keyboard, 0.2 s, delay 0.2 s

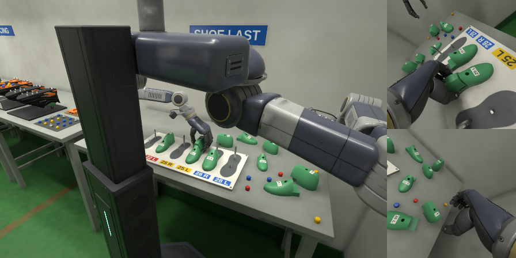R 442 390 590, 0 100 0, 36 0 93, 61, tips 15 9 124, 21 85 125, 4 84 125, -13 85 122, -28 87 109. L 31 501 827, 0 100 0, -88 0 47, 36, tips 14 -20 124, 21 -71 125, 4 -72 125, -12 -70 122, -28 -68 109. Base. Camera 545, 0 45 89, 100 0 0

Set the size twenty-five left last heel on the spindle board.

R> x1 L> f4 s1 x15
